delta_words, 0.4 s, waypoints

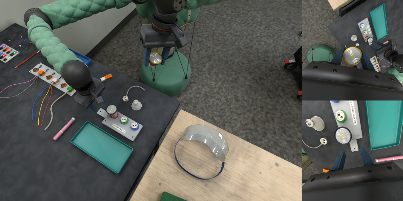R -243 629 339, 6 100 -2, -52 1 -86, 46. L 1 420 391, -20 97 -11, -93 -22 -29, 49. Camera 725, -2 87 49, 100 2 0

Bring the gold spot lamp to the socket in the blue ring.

R left 2 down 46 near 1 tipaway 0 L right 3 up 5 near 3 tipnear 8 cw 6 tipright 13 close 10
